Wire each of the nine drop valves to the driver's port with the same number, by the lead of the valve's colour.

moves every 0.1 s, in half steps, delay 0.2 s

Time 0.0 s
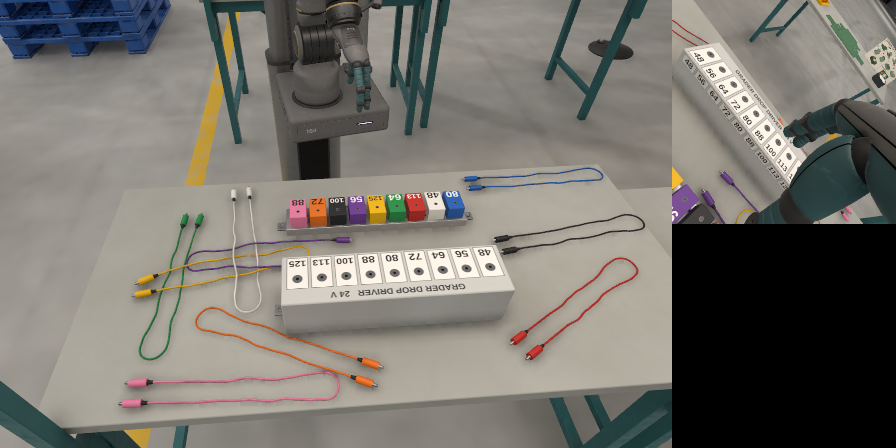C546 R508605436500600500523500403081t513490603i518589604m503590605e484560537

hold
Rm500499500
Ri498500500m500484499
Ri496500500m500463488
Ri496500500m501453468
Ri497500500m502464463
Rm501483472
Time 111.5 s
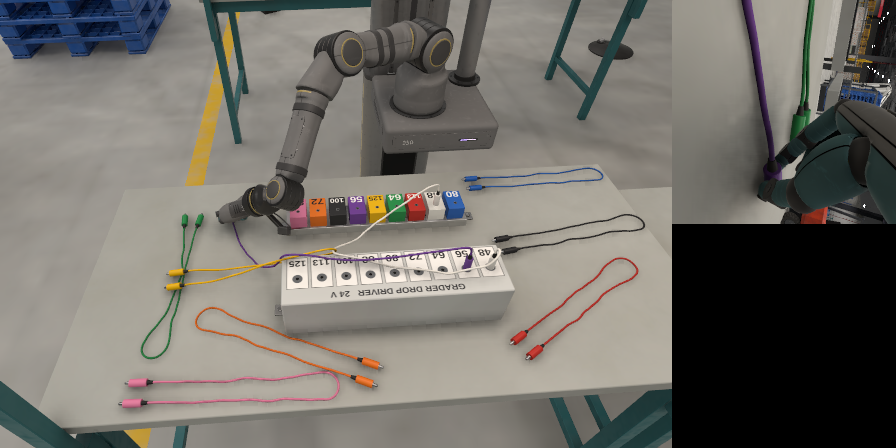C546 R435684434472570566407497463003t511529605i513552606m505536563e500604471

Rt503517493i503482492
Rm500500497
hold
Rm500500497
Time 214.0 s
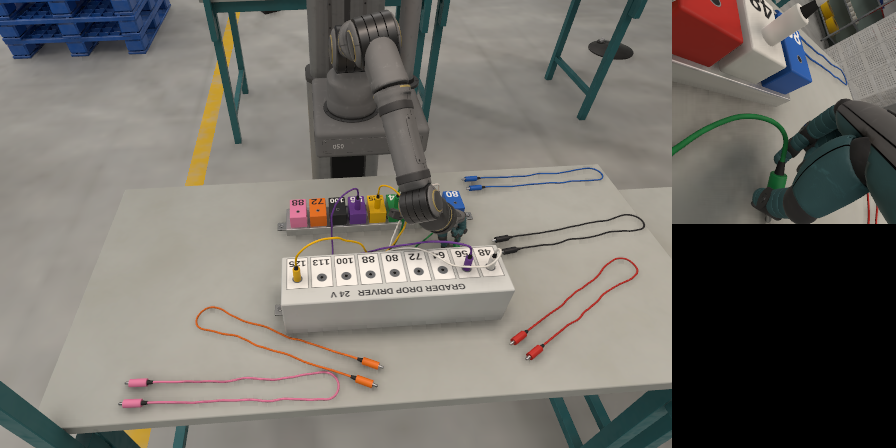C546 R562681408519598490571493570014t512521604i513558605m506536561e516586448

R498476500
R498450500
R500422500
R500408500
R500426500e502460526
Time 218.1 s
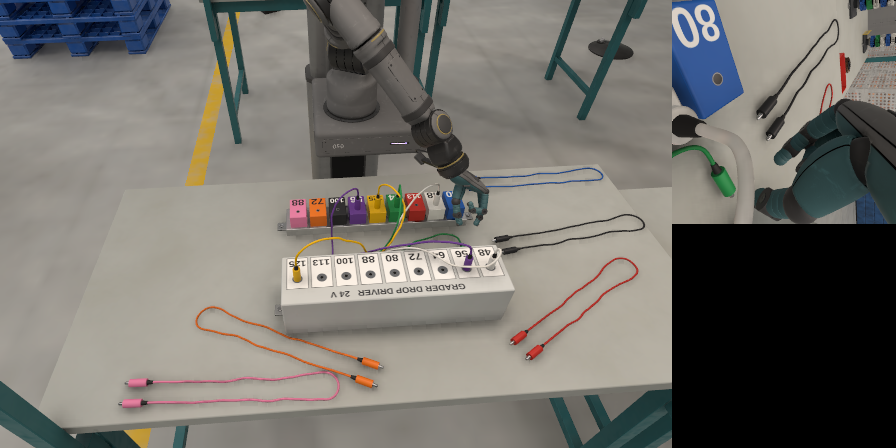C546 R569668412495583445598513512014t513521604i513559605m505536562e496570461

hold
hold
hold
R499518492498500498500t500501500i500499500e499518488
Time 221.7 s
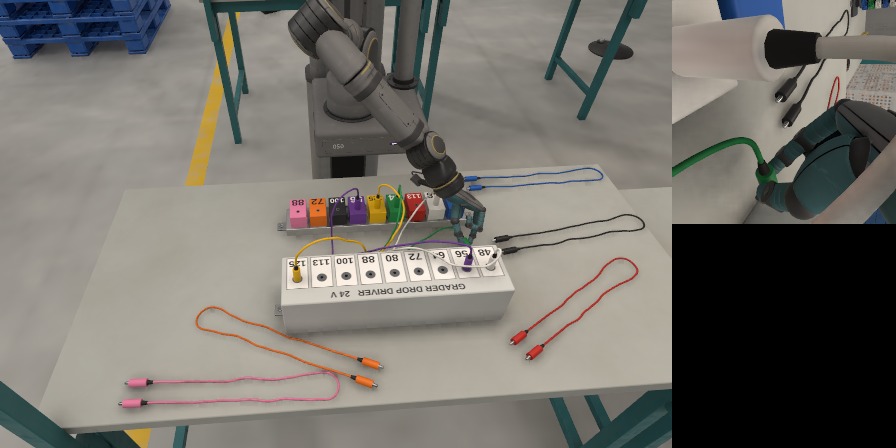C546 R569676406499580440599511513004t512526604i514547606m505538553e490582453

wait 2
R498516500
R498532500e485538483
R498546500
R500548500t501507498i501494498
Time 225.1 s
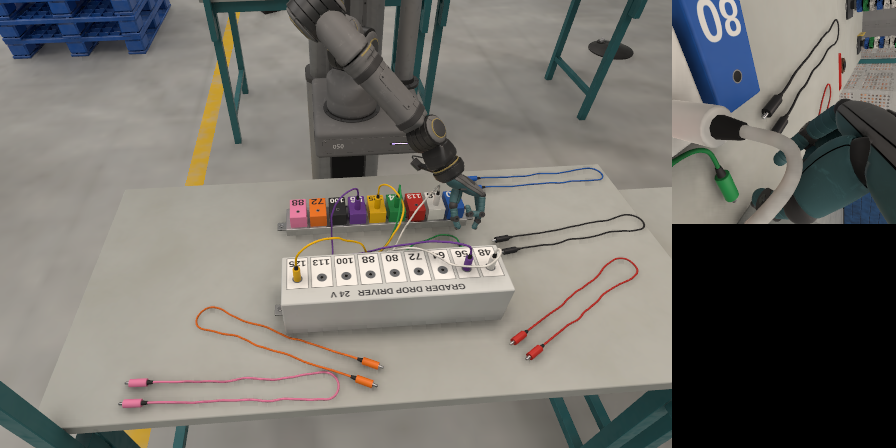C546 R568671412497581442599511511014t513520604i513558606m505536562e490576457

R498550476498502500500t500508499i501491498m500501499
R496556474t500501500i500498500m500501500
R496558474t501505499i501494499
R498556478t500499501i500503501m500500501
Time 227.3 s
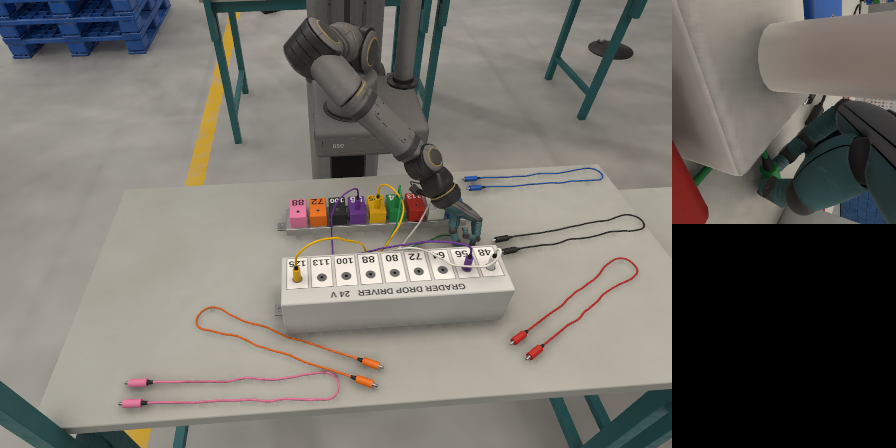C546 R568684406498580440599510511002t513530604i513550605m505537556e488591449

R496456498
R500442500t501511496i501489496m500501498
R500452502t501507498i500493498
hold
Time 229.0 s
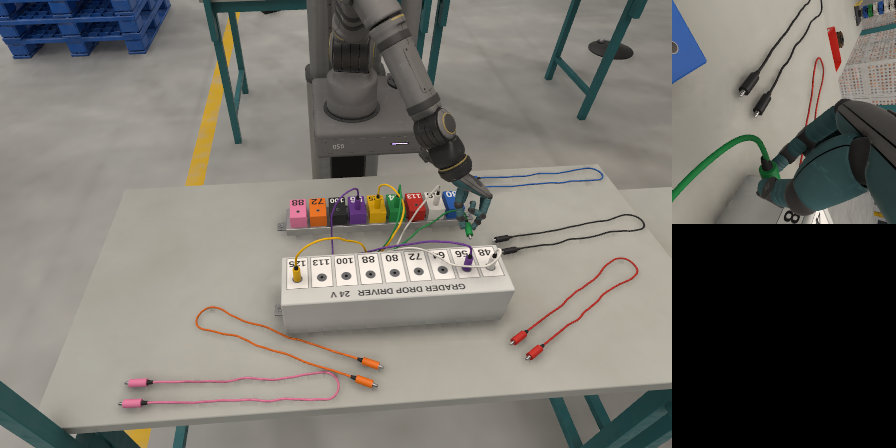C546 R567660405490591459599509495003t513529604i513551605m505538553e514560471

R484418475541538491500
R480422469539536489500
R477428462539536487500
R471436454537536485500
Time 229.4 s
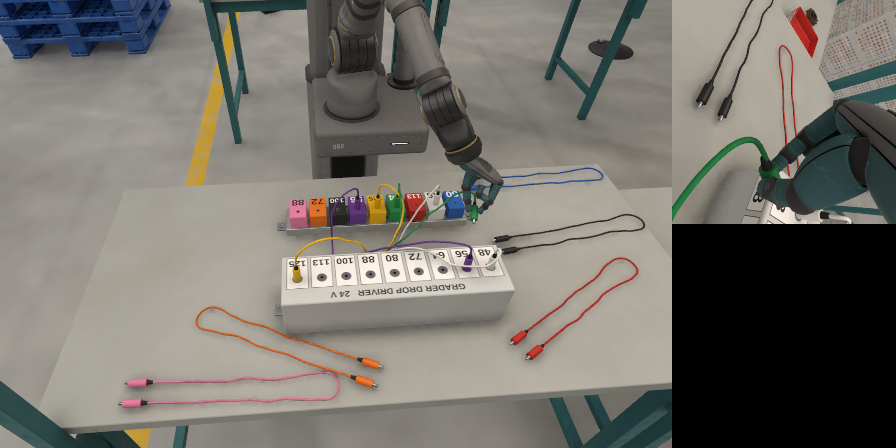C546 R566646402489598481597507478003t513529604i513551605m505538553e518558476

R466446445537536483500
R460462437535534480500
R457476431536534478500
R455492427534534476500
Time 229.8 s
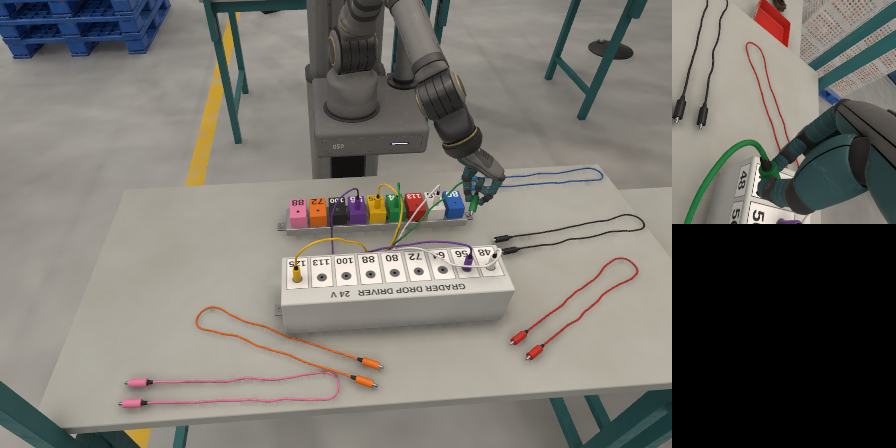C546 R562637396496600503592505461003t513529605i513551605m505538553e518561471

R453502425534534476500
R453514427532534474500
R455526433530534474500
R462544443528534472500
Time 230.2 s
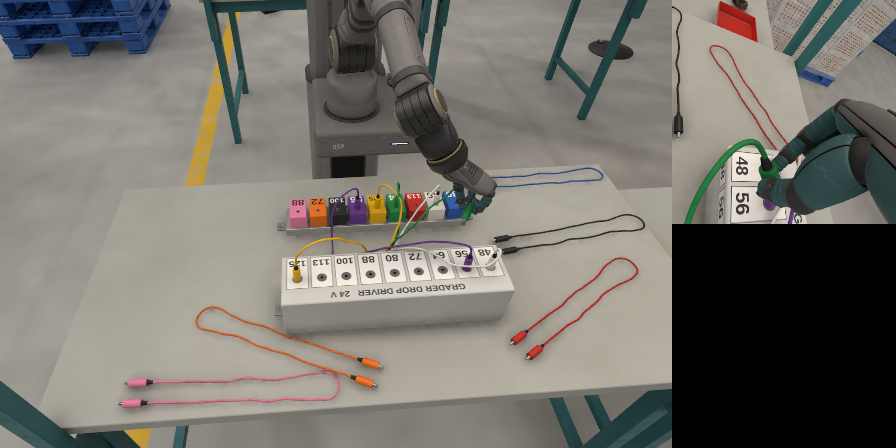C546 R556635387508598519585503447003t513529605i513551605m505538553e516567463

R469558456526532472500e479560450
R478566470520526475500
R485564483513518483500
R492546493
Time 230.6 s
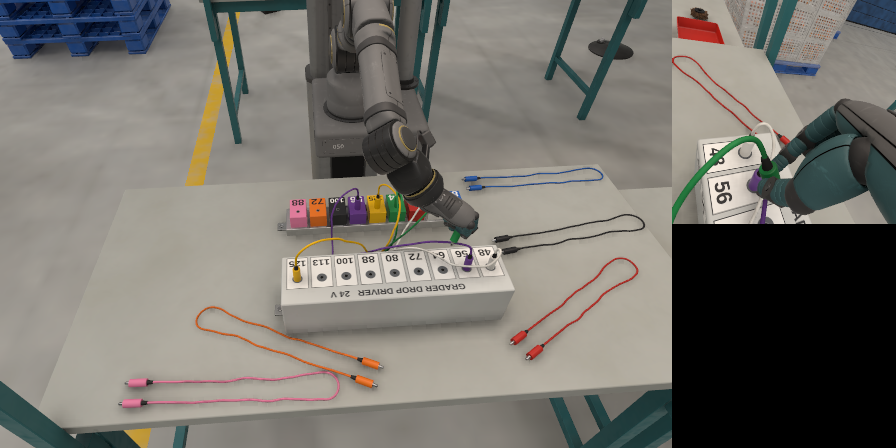C546 R551640378526592531575502433003t513529604i513551605m505538553e512576454

R496526498
hold
hold
hold
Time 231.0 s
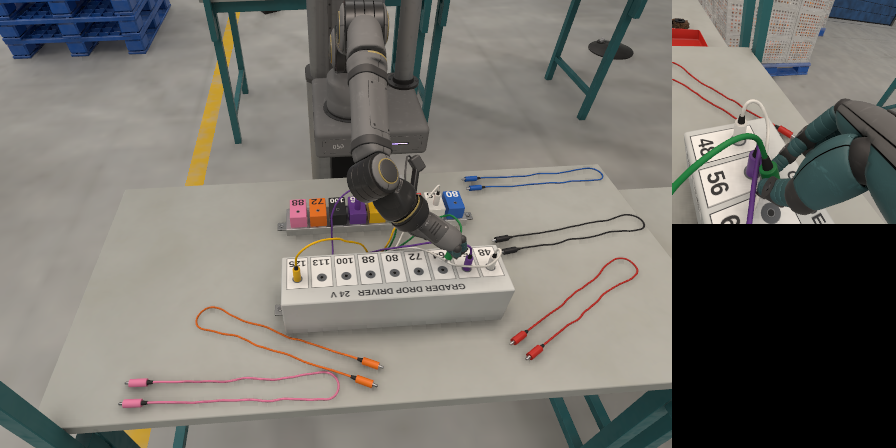C546 R549648376535587534569500428003t513529604i513551605m505538553e511581450

hold
R500504502
R500508502
R500512504
R498516504
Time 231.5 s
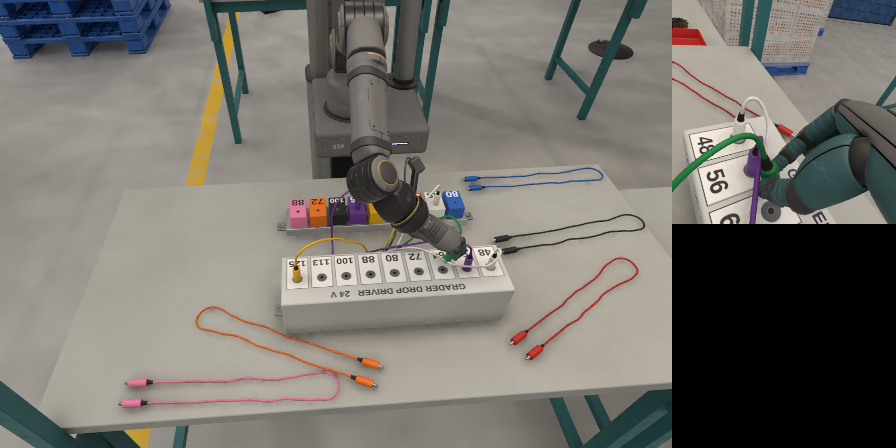C546 R549649376535587534569500428003t513529604i513551605m505538553e511582450

R498522504
R498526502
R500524500
R500516500
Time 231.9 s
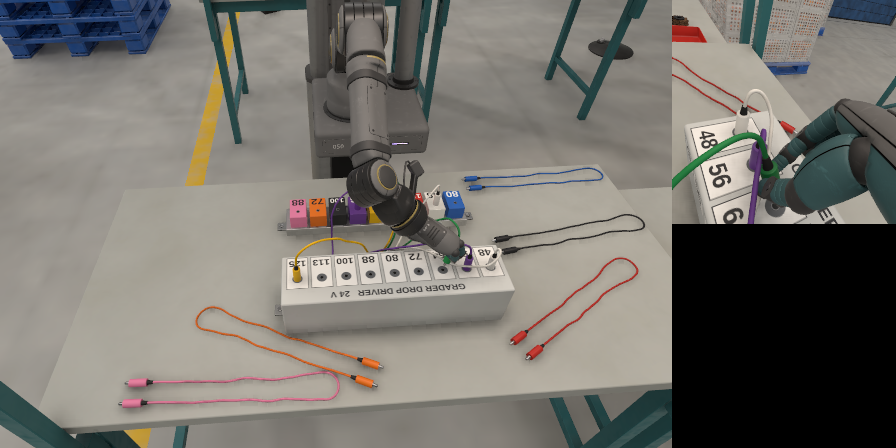C546 R549652376535587534569500428003t513529605i513551605m505538553e511582450

R500508500
hold
R498504500t500510497i502490497
Rt500512496i502489496
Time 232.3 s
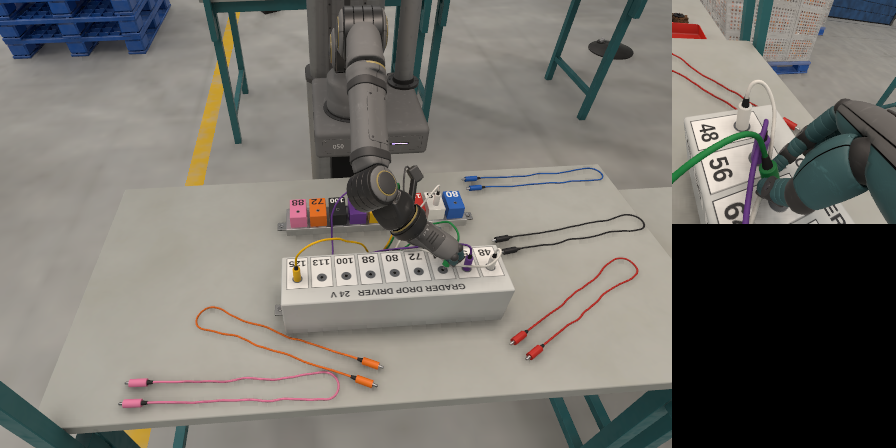C546 R550654376535587534569500428003t514529605i513551605m505538553e510583449

Rt500514495i502487495
Rt500515495i502486495
R498502500t501518493i503484494
R498496500
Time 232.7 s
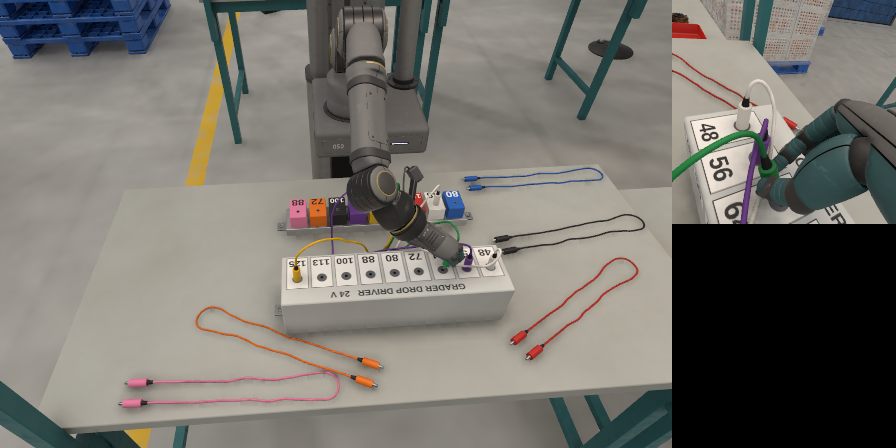C546 R549654376535587534569500428002t514529604i513550605m505538553e510583449

R498490500
R500488500i501483493
Rt501511496i500488495
Rt501507498i499492498
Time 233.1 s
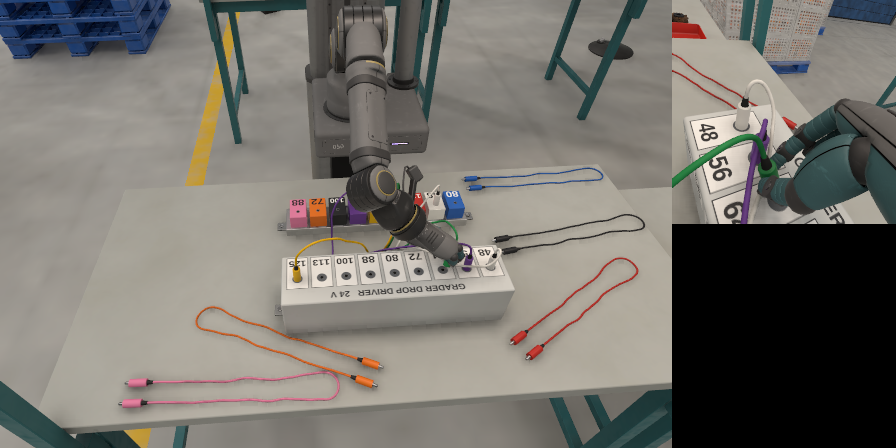C546 R549653376535587534569500428002t513530604i515550605m505538553e510583449

R498496500
Ri501493498
Ri501492497
hold
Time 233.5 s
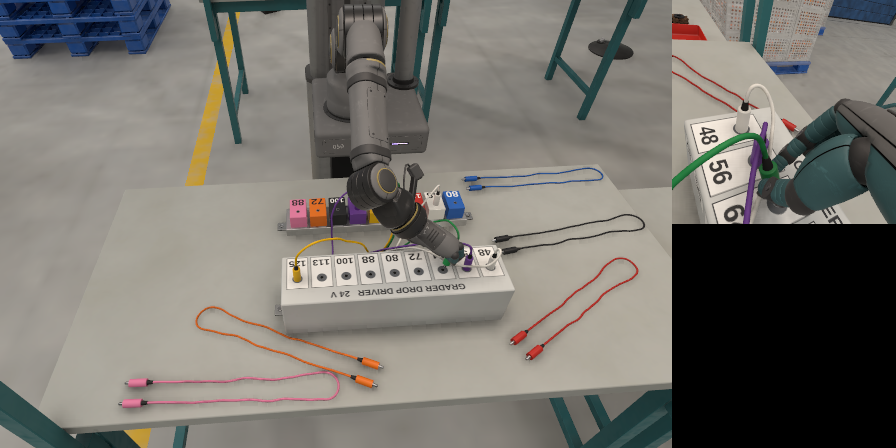C546 R549653376535587534569500428003t513529604i513551606m505538553e510583450

hold
R500500500
R500502498498500502500
R500504498
R498506500
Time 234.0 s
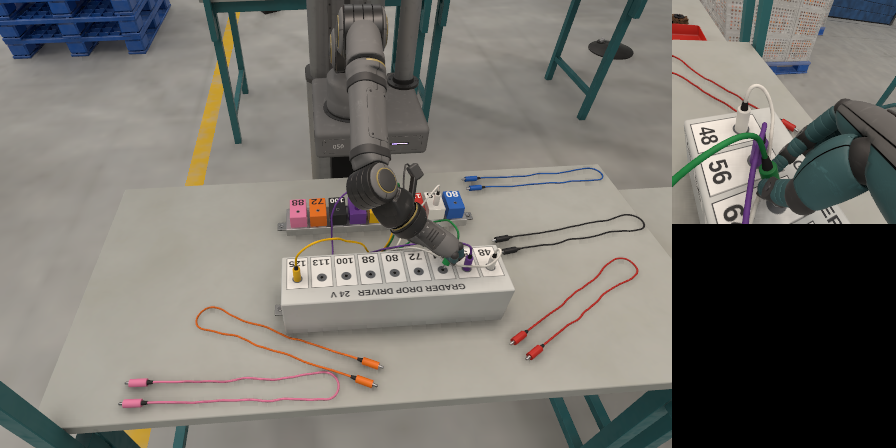C546 R549653376535587534569500428003t513529604i513550605m505538553e510583450

R498508500498500502500
hold
R500504500
hold
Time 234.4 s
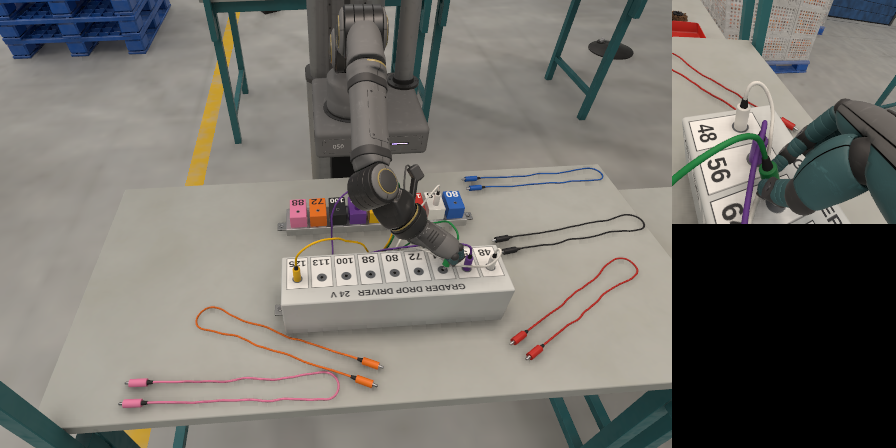C546 R549654376534588533569500428003t513529604i513550605m505538553e511583449

hold
hold
R498500500
hold
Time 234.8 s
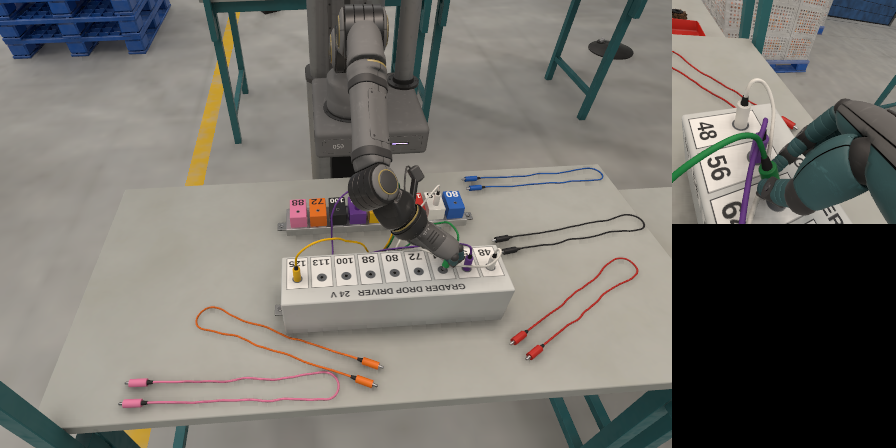C546 R549654376534588532569500428003t513529605i513550605m505538553e511583450

R496502500500500502500
R496502498496500504500
R492500495489500509500
R491498491483500517500
R487498489481500521500
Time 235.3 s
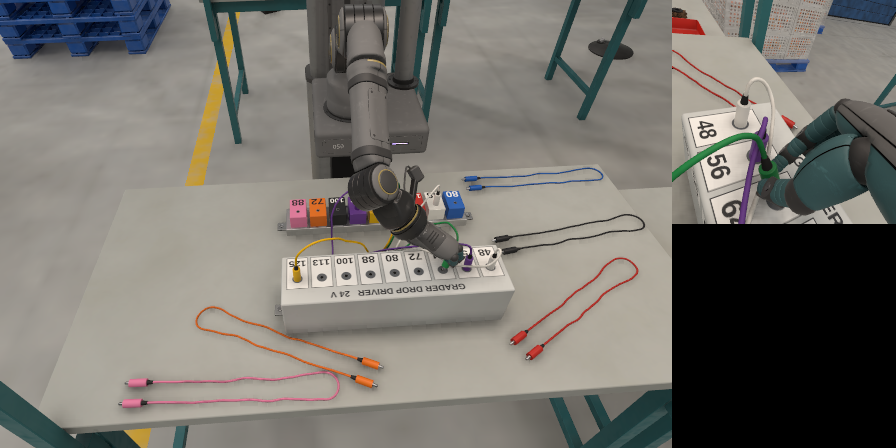C546 R549654376533589531569500428003t513529605i513550605m505538553e511582450

R485498487481500521500
R487498487485500517500t500511497i501491498
R489500489489500511500t500509497i501493498
R492498493t500510497i501491497
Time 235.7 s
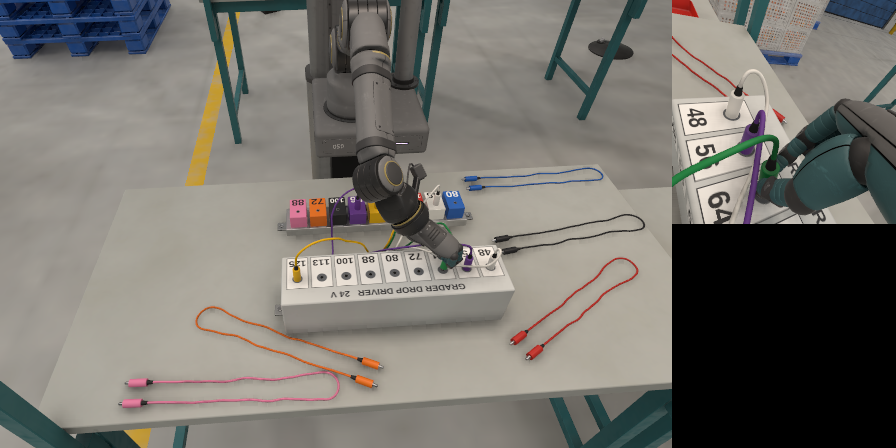C546 R547654374524595522569500428003t514529605i513550605m505538553e512579452

R498498500t500507498i501492497
R502498504
R506498506
R506498506
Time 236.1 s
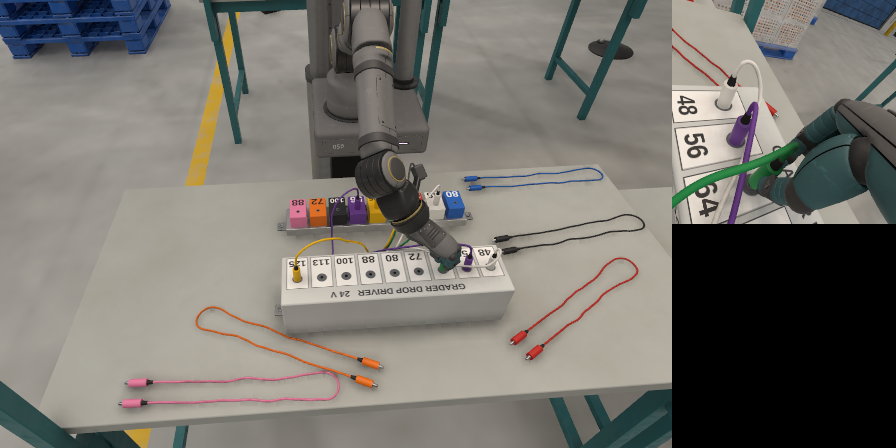C546 R546654373520596519569500428002t514530604i513550605m505538553e513578452

R506500506
R504502504
R500504502
R498506500
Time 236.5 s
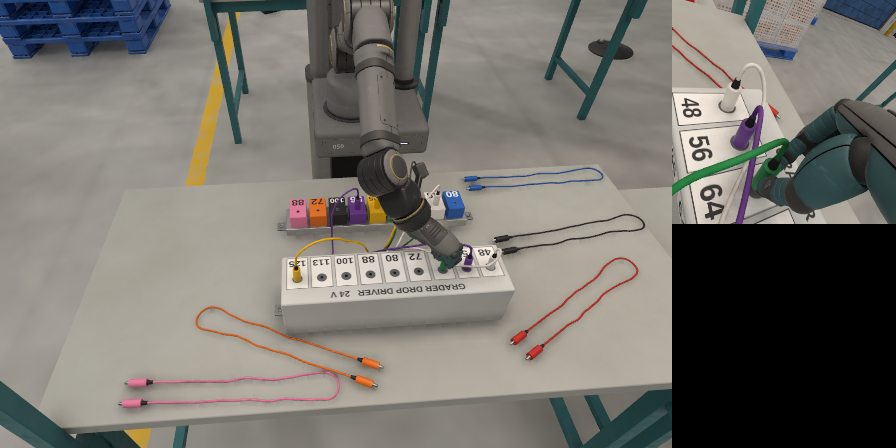C546 R547654374520596519569500428002t514529604i513550605m505538553e513577453

R498508498t499509497i501492497
R498508498t500510497i502490497
Rt500512496i502488496
Rt500514495i502487495
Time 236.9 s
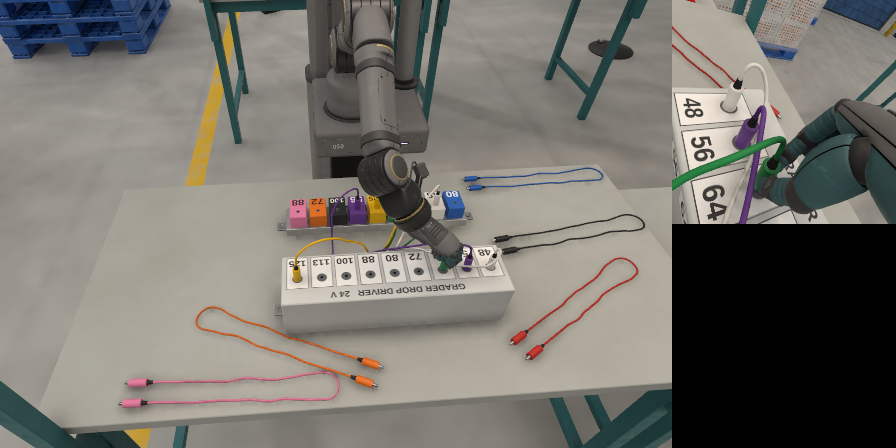C546 R547654374520596519569500428002t514529604i513550605m505538553e513578453

Rt500515494i502485494
Rt500517494i503484494
hold
R500500500
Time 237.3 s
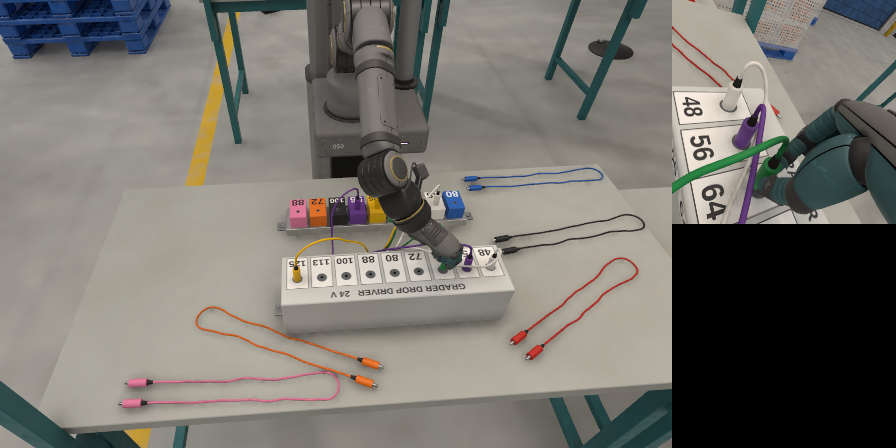C546 R547655374520596519569500428001t513530604i513550605m505538553e513578453

hold
hold
hold
hold
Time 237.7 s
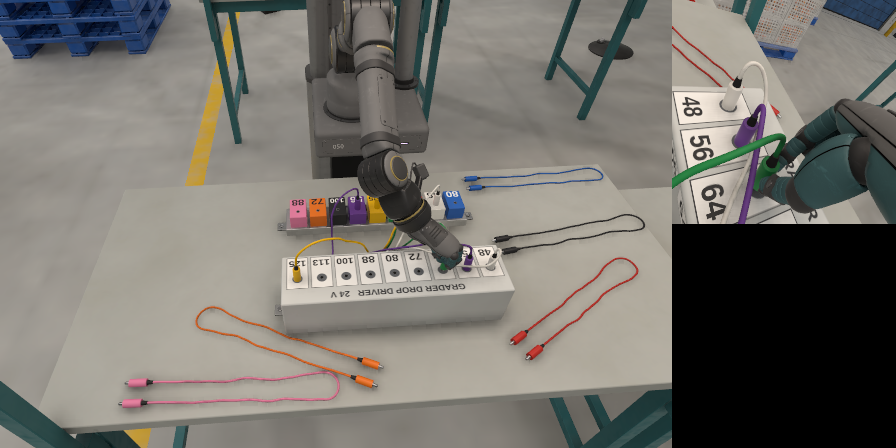C546 R547654374520596519569500428000t513531604i514550605m505538553e513578453

hold
Rt503515494i502484493
hold
hold
R498500500t501507498i501493498
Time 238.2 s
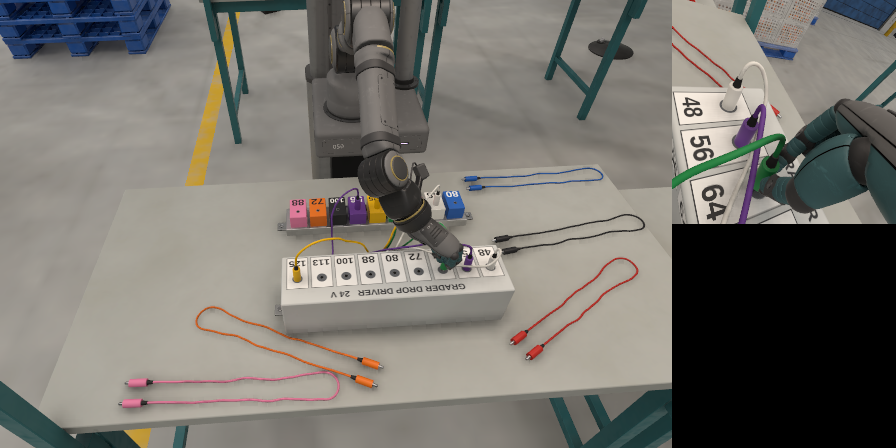C546 R547654374520596519569500428000t512531604i513549605m505538553e513578453

R498502500t500501500i501501500
Rt500499500i501502500
Rt500499500
Rt500498500i500502500
Rt500497500i500503500
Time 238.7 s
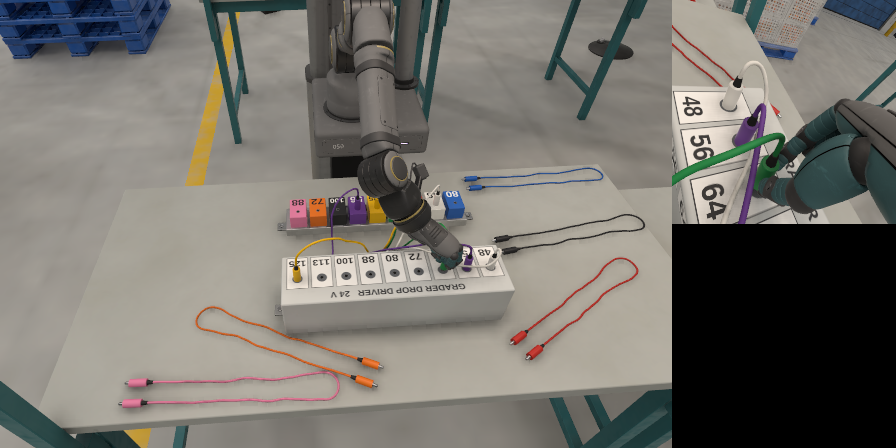C546 R547655374520596519569500428003t512529604i514552605m505538553e513578453

Rt500493500i499505500m500499504
Rt500494500i499503500m500500505
Rm500500505
Rm500500505
Rm500500503
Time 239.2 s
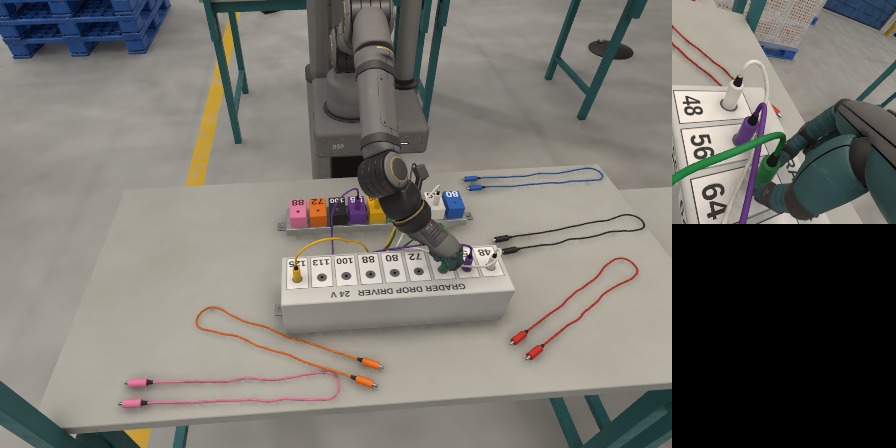C546 R547655374520596519569500428011t512523604i513556605m505537556e513578453

R498498500
Rm500500502
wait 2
R504496504502500502500m500500501
R508494507504500504500t501502500i500499500
Rt501503500i500498500
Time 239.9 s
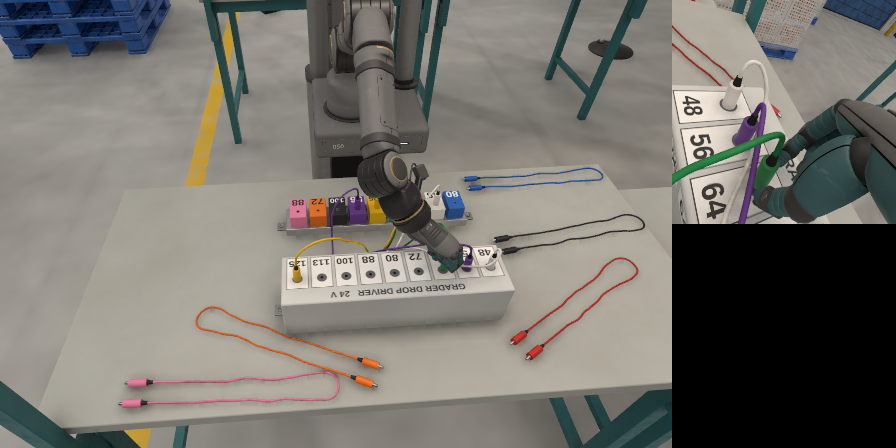C546 R547655374520596519569500428012t512522604i513556605m506537561e513578453

Rt501508498i500494498m500499499
Rt500501500i499500500m500499501
R500498500t500505499i500495499m500500499
Rt501509498i502491498m500500497
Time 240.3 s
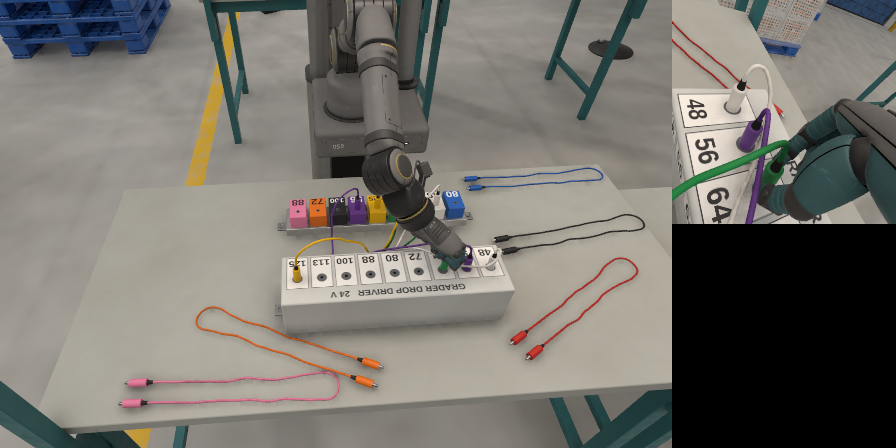C546 R548654375518596521569502428008t513525604i513554605m506537562e514577453

Rt501513496i502488496m500500497
Rm500500497
Rt501512496i501489496m500500497
hold
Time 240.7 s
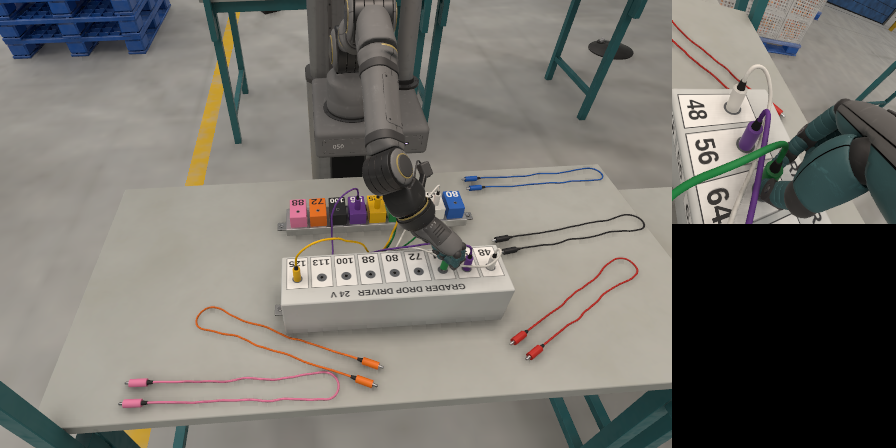C546 R548654375518596521569502428002t513529604i514550604m506536559e514577453

Rm500500497
hold
hold
R498498500t502519492i503482493m500501498
R496498498t503525488i504477489
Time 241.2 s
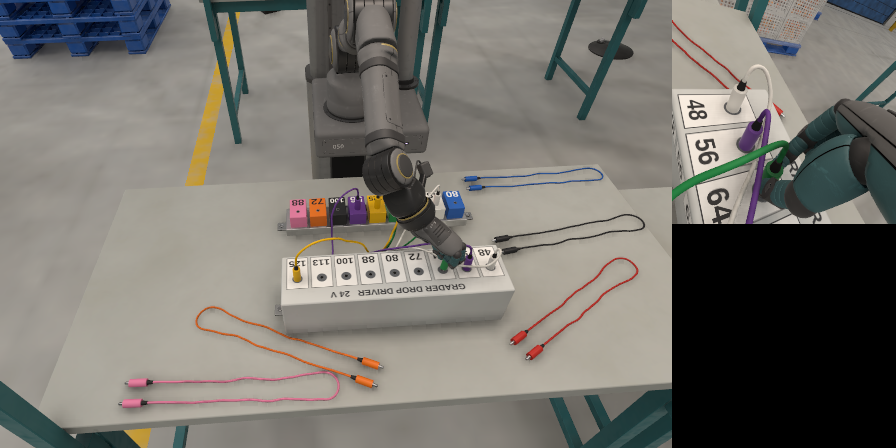C546 R548654375518596521569502428002t513529604i513550604m506537555e514577453

R494498498
R492500495t504525488i505476488m500500499
R494502498
R496506498
R498508500
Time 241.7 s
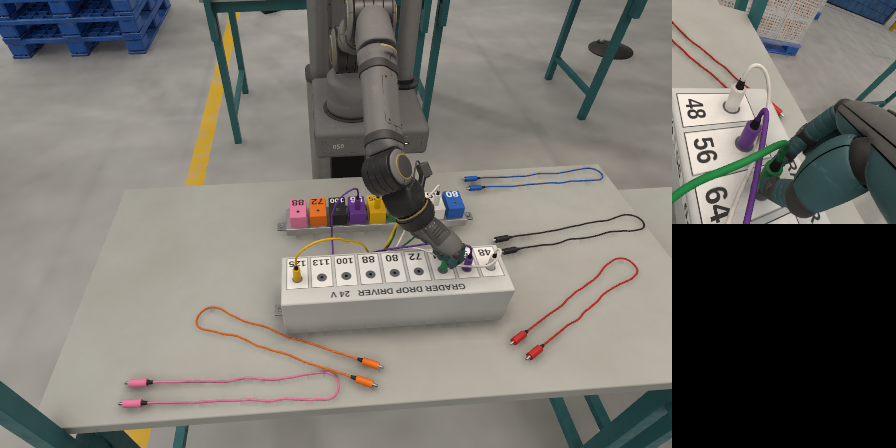C546 R548654374518596521569502428001t513530603i514550604m506538553e514578453

R498510500
R498514500
R498516500
R498518502
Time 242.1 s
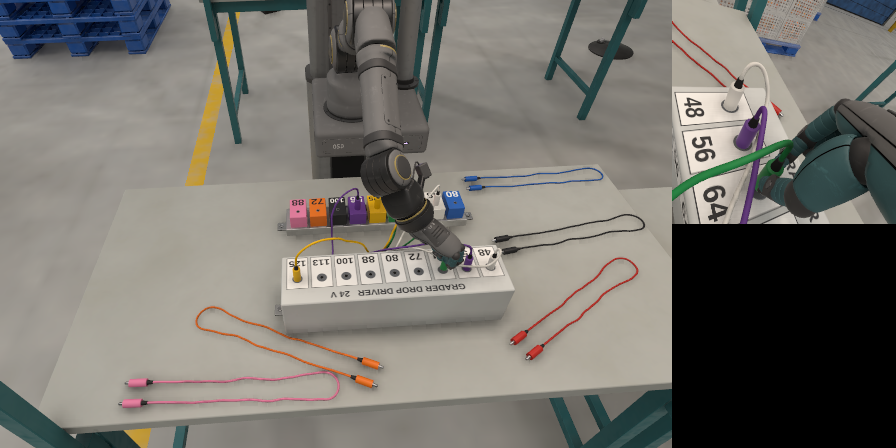C546 R547654374518596520569502428001t514530603i513550604m506537553e514578453

R496518502
R496520502
R496522502t500524489
R498522502
